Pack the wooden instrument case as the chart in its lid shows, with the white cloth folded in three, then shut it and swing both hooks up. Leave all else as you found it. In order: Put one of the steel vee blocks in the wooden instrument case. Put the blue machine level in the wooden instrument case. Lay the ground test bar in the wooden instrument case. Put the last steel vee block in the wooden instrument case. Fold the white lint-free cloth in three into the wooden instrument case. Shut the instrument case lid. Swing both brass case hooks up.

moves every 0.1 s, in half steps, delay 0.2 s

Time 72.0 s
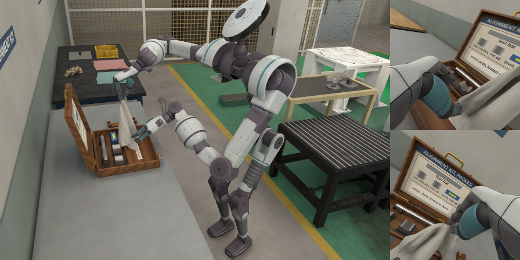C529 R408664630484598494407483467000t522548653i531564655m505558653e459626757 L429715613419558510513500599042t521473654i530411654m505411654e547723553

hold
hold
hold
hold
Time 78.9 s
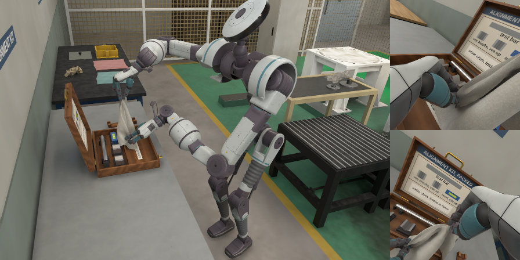C529 R408664630484598494407483467000t522548653i531564655m505558653e459626757 L419720613419557511513500599000t519450654i530435656m505437654e543721556

L518458456481522483500e494468422
L520454455479524481500e492462421
L518454456480526480500e493460424
L517454458480526480500e491458426
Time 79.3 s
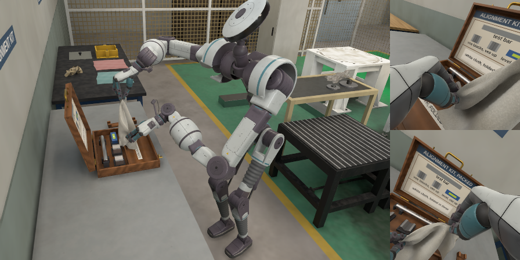C529 R408664630484598494407483467000t522548653i531564655m505558653e459625757 L423712605428568514529511595000t519450654i530435656m505437654e542716542

L514454458479526481500e489454429
L513452460479526481500e488450433
L509450462480526480500e486446436
L508448463480526480500e483442439
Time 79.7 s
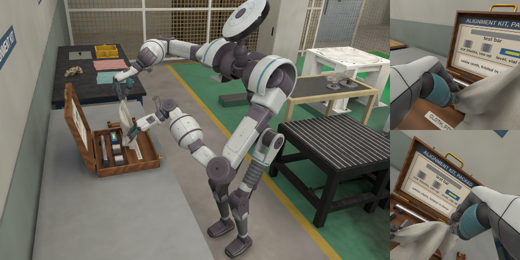C529 R408664630484598494407483467000t522548653i531564655m505558653e459626757 L426703596441579515548520586000t518450654i530435656m505437654e539706527

L507446465480526480500e481440443
L504444468480526480500e477438447
L500442470480526480500e475434453
L498442473480526480500e472430458
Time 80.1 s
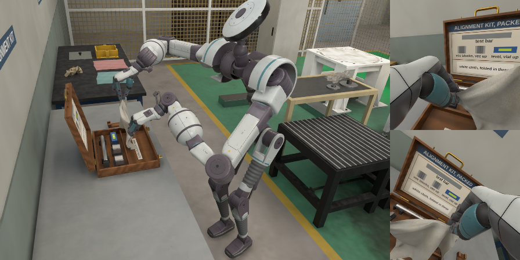C529 R408664630484598494407483467000t522548653i531564655m505558653e459626757 L428692589455588512565523572000t519450654i530435656m505437654e535694515

L495438476480526480500e470428464
L494438478480526480500e469428469
L492436481479526481500e468426473
L489436484481524483500e466426479
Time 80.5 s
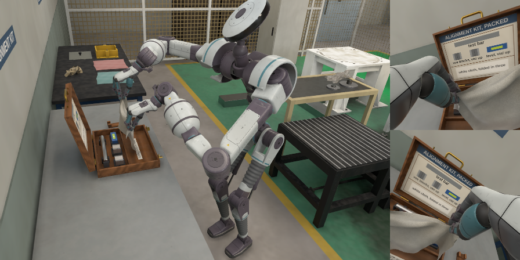C529 R408664630484598494407483467000t522548653i531564655m505558653e459626757 L428680583469595506581523555000t518450654i530435656m505436654e529680508

L490438487482524481500e467428485
L490448493485520483500e472438491
L494460495488516489500
L496478499
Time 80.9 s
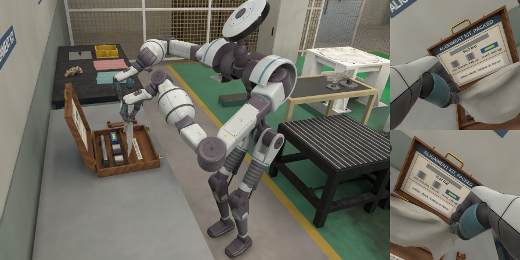C529 R408664630484598494407483467000t522548653i531564655m505558653e459626757 L427670580480598497590519539000t518450654i530435656m505436654e523665505

hold
L500500500500500500500
hold
hold
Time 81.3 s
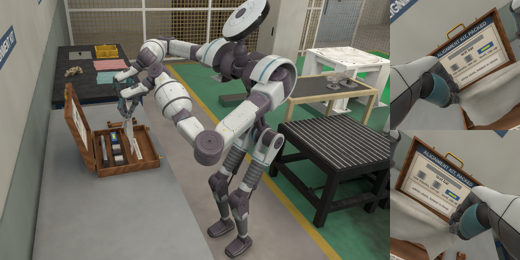C529 R408664630484598494407483467000t522548653i531564655m505558653e459626757 L426666580483598495592517534000t518450654i530435656m505436654e521662504

hold
hold
hold
hold
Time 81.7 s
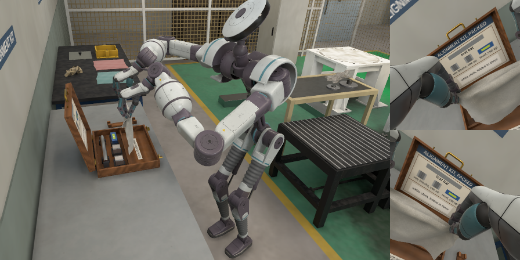C529 R408664630484598494407483467000t522548653i531564655m505558653e459626757 L426666580483598495592518534000t518450654i530435656m505436654e521662504

hold
hold
hold
hold
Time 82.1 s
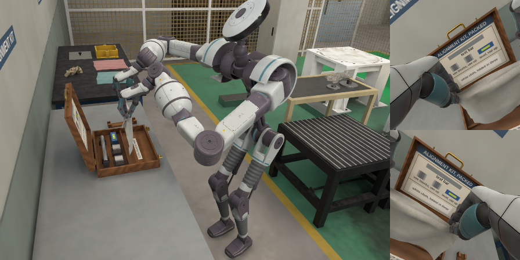C529 R408664630484598494407483467000t522548653i531564655m505558653e459626757 L426666580483598495592518534000t518450654i530435656m505436654e521662504

hold
hold
hold
R500524497 L498522499
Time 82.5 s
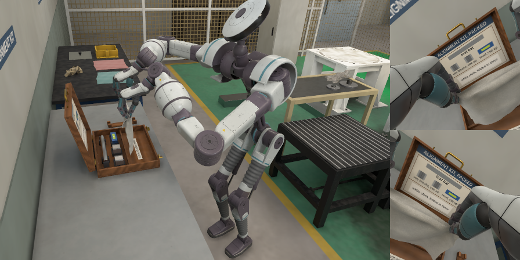C529 R408664630484598494407483467000t522548653i531564655m505558653e459626757 L426666580483598495592518534000t518450654i530435656m505436654e521662504

R500552497 L500544497
R501572496501500498500 L504562495
R507570498501500498500 L508560496500500497500e522528494
R527558508502500494500 L528556506503500492500e521526496
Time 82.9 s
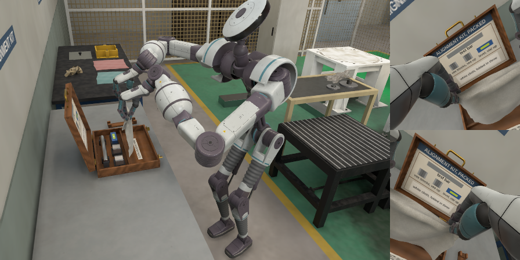C529 R408673630484599494407483467000t522548653i531564655m505558653e459627757 L426673579483598495592518534000t518450654i530435656m505436654e524667504

R548544516504500488500 L546542515504500488500
R557538521505500484500 L559538522505500484500
R556544522507500480500 L556544522507500480500
R550550520509500479500 L548550519509500479500
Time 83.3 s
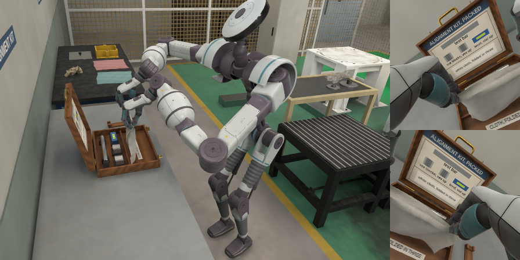C529 R415682631490599496406489467000t522548653i531564655m505558653e460627759 L433682581489599497593511534000t518450654i530435656m505436654e528672504

R547554518509500479500 L547556518509500479500e514528505
R545554517507500478500 L545556517507500478500e514526505
R548554516507500478500 L545556517507500478500e517528508
R547554518509500479500 L545554517509500479500e518530509
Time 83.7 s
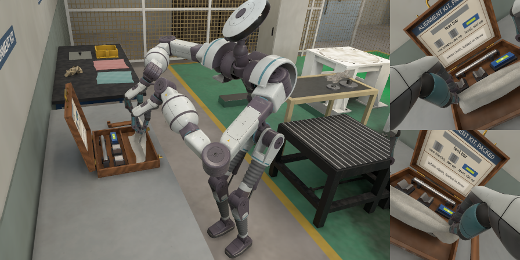C529 R426693636504600502406504466000t522548653i531564655m505558653e461627760 L444693585503600502594496534000t518450654i530435656m505436654e531679505

R543556516509500479500 L542558517509502479500e515512497
R524548508508500476500 L522560507509502474500e504494491
R500540500508500476500 L497560498511500473500e496494499
R470536490507500480500 L470554490510500477500e490502510
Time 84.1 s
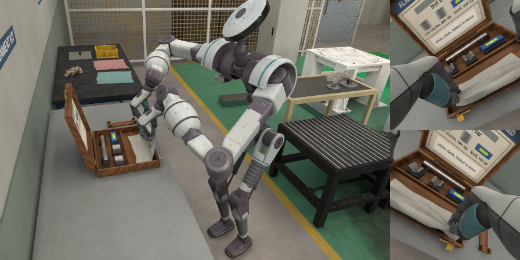C529 R436704639519598507408520467000t522548653i531564655m505558653e461629759 L454704589518598507592480533000t518450654i530435656m505436654e534681505

R449534481507500485500 L451540482505500486500
R435528476 L437526477
R435528476500500500500 L435526476498500503500
R440532477497500510500 L437528477496500512500
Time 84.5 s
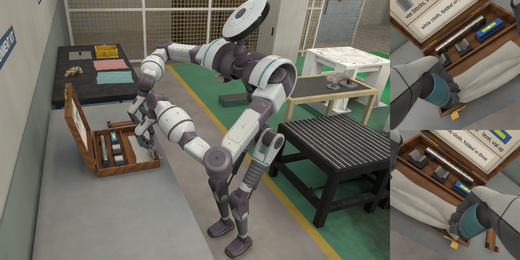C529 R428712636532594511412534468000t522548653i531564655m505558653e455637752 L446715586532594512588466532000t518450654i530435656m505436654e531681507

R447540480495500516500 L446534479495500516500
R458544486494500518500e496514492 L458536483494500518500
R467538487492500517500 L467532487494500518500
R480522493 L480518493
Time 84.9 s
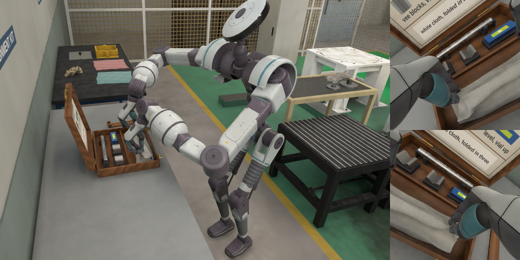C529 R417719633526596510410528468000t522548653i531564655m505558653e453643748 L435721582526596510590472533000t518450654i530435656m505436654e530682509

R494510498498500506500
hold
hold
hold
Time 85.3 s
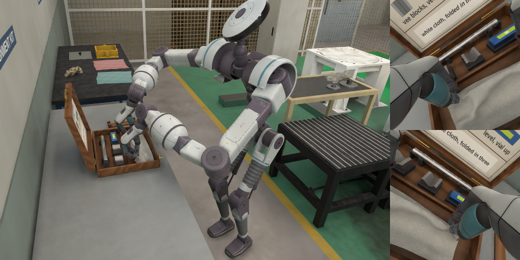C529 R414723631520598507408522467000t522548653i531564655m505558653e453644748 L432724581520598508592479533000t518450654i530435656m505436654e531683509

hold
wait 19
R498498499
Rt503522490i498486493m501503499 L500498500t506472488i499519492m501504497
R497498500t500492499i499515502m500523503 L498496499t504496496i500499498m501491499
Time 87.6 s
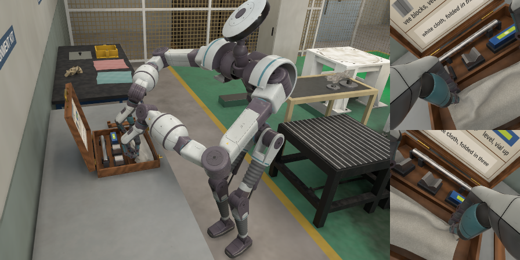C529 R414723631520598507408521467000t522548653i531564655m505558653e453644748 L432724581520598508592479533000t518450654i530435656m505436654e531683509

R497498500t499468501i499536501m500537503 Lt503516499i499484500m501482500
R497496500t500459501i498534499m500539501 L498498499t502520500i498480500m501483501
R498492499t500470500i499522498m500524499 L496494499t502522501i498481499m500486501
R486474495t500488499i499515498m500514499 L486474495t500509501i499492499m500495501e485480496
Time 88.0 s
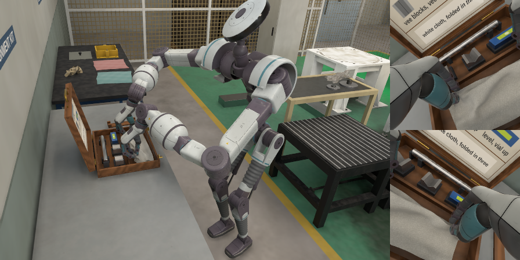C529 R413722631520598507408521467045t521524654i530590656m506590655e453644748 L432723581520598508592479533018t522460653i530422655m506421654e531683509

R476454495499498502500t500498500i500512499m500507500 L474450491t500502500i500499499e475466496
R485434513493488515500i500507499m500502500 L460424487499500502500e466456499
R505426539487478530500i500501500 L453410489499500504500t500498500e461452505
R529442560482472537500i500498500m500499500 L454404498498500506500e458450508
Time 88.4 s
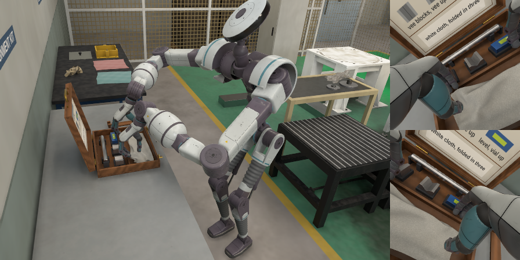C529 R410716630518598507408520466072t521512653i530605654m506604654e454640750 L428717579519598508592479533034t522470653i530415654m506415655e527677508

R547464571478470539500 L458410503497500508500e459452511
R549486568477472533500i500498500 L460426502497500508500e464458510
R543494556478476526500 L464438500498500506500
R536500545481478521500e571426542 L467446500498500506500
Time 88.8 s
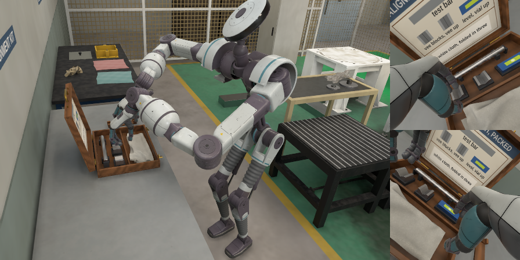C529 R416705644489599494417487446071t521512653i530604654m506603654e471616767 L417696579515599506593484533032t522468653i530415654m506415655e518668510

R536502542483480519500 L470450503
R531500539481482518500 L475452503498500503500
R529504537483484515500 L479456504498498503500
R526506532486486512500 L482462504498500506500
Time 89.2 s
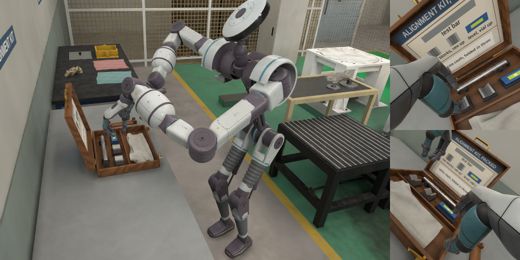C529 R422704651475595479429468438070t521512653i530603654m506603654e485604775 L411686579512599505593487534032t522468653i530415654m506415655e513661513

R523504530486486512500 L483462502
R521504529486486512500e559516528 L484466501498500503500
R521504529486488512500e556518525 L483466502498500503500
R515504524488490509500e547518521 L488474503
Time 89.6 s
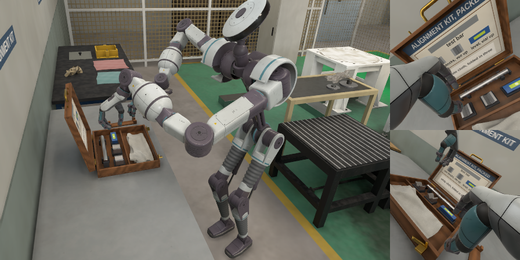C529 R427704656470590469438456435070t521512653i530603654m506603654e497605780 L408679580509599504594490534032t522468653i530415654m506415655e510657514

R511500516494492505500 L492480501500500503500
R509502512495494504500 L494488501
R508500509495496504500 L493486500
R507502510495496504500e527516511 L494488501499500502500e496484499
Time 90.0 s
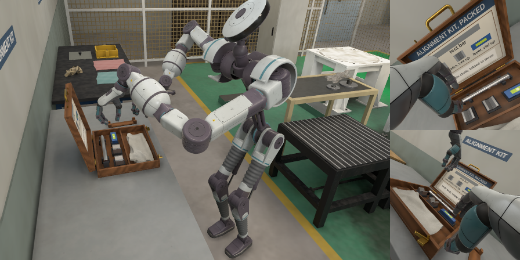C529 R430705661467586460445448434070t521512653i530603654m506603654e505608784 L405673580507600503594492534032t522468653i530415654m506415655e509655515

R507500513495496504500e524510508 L494486501
R509502512495494504500e526514509 L494484501
R509504512495494504500e524514508 L494488501499500502500
R509504512495496504500 L494488501
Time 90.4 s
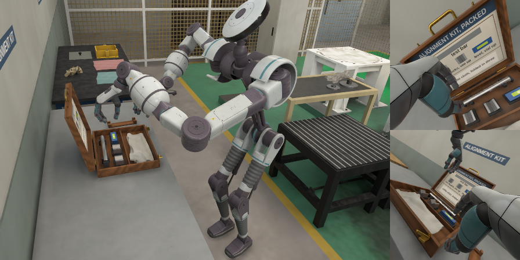C529 R431705663466583457448445435070t521512653i530603654m506603654e511612786 L404671580507600503594493534032t522468653i530415654m506415655e508652515

R507502513495496504500 L494488501
R509500512495496504500e507494500 L494486501
R509502512495496504500e498484499 L493486500500500503500
R507500513495496504500e477462490 L494486501
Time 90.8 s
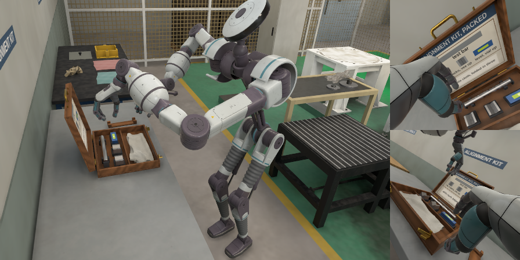C529 R433705666465580452452441435070t521512653i530603654m506603654e514612786 L403668580506600502594494534032t522468653i530415654m506415655e507650516

R506502515495494504500e456444482 L494486501
R507502510495494504500e447442477 L493488500499500502500
R510504510495494504500e447450474 L490486500
R510502513495496504500e452458474 L489480502499500502500
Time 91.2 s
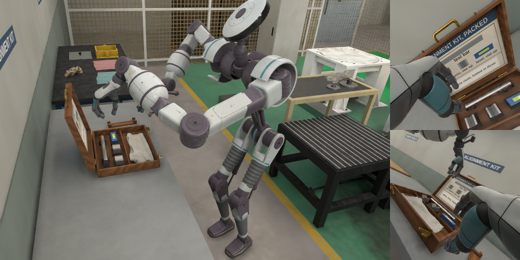C529 R435705668464578448456437436070t521512653i530603654m506603654e507602783 L401665581505600502594495534032t522468653i530415654m506415655e506649516

R512502514493496502500e454460475 L488474503
R509502514495496504500e452462474 L486472505499500504500
R509502514495496504500e450464470 L486472502
R509504514495496504500e450468470 L484476501498500503500
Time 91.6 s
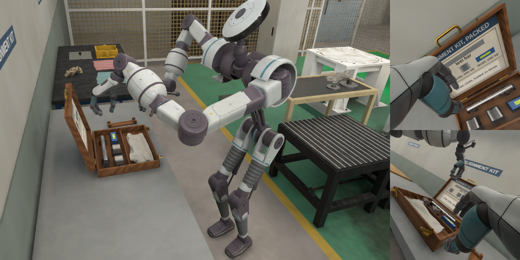C529 R437705670464575444460433437070t521512653i530603654m506603654e497593778 L399661581504600502594496534032t522468653i530415654m506415655e504645518

R510502513495494504500e453472469 L484476501
R510500513496494502500e459478471 L480466503499500504500
R507502510497498500500e473488482 L464450505500500507500
R502502504 L444424508497500510500
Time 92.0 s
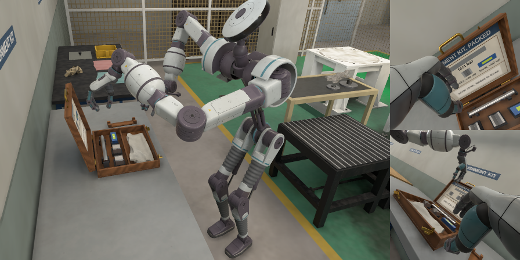C529 R439705673464572440464430438070t521512653i530603654m506603654e488587772 L396655581502600501594498534032t522468653i530415654m506415655e502641520

L430414509496500509500e470404530
L423420512496500509500e477372523
L417422507497500510500e480360530
L412426506497500510500e483368545
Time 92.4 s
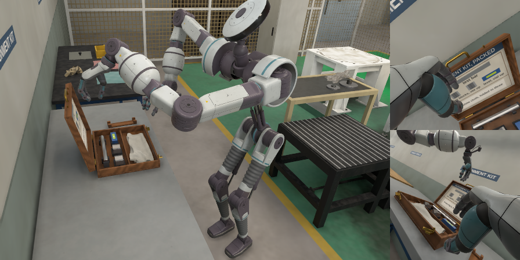C529 R440706674464571439464430439070t521512653i530603654m506603654e486587771 L384641582496600499594504534032t522468653i530415654m506415655e496623526

L405442506497500510500e481384564
L404458507497500510500e482404577
L424496505498500509500e487438560
L449528501500500507500e493480532
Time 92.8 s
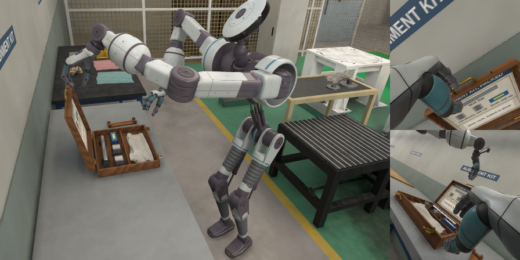C529 R440706674464571439464430439070t521512653i530603654m506603654e486587771 L365628584491600496594510534032t522468653i530415654m506415655e492599539

L476534495e498502506
L492512494e504502495
hold
hold
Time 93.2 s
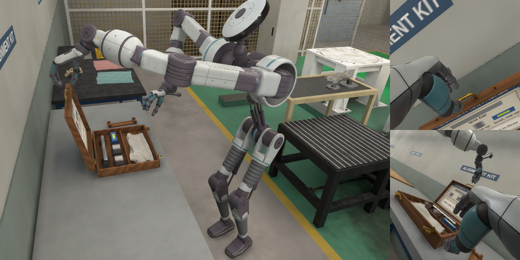C529 R440706674464571439464430439070t521512653i530603654m506603654e486587771 L355631584488599496593513534032t522468653i530415654m506415655e490596544

hold
hold
R499500502 L499502502
L497502500
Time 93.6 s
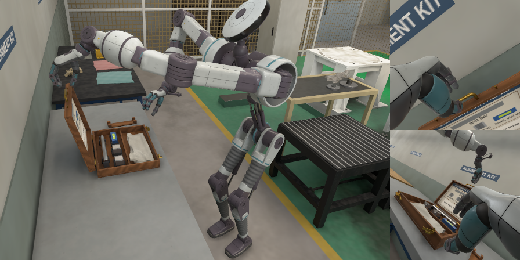C529 R440706674464571439464430439070t521512653i530603654m506603654e486587771 L356631584487599496593514534032t522468653i530415654m506415655e491596544

hold
hold
L500500503
hold
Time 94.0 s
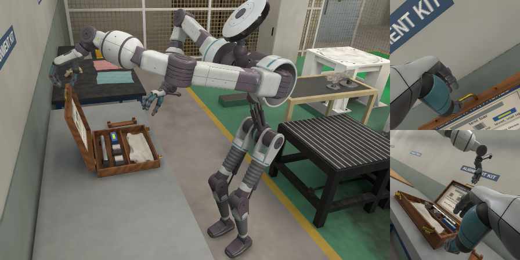C529 R440706674464571439464430439070t521512653i530603654m506603654e486587771 L355631584487599496593513534032t522468653i530415654m506415655e490596544

L498512499i500499501m500501500
L494534495t500496499i500501500m500502499
L492550494500498500500t500499500i499500500m500501500
L492550494i500502500
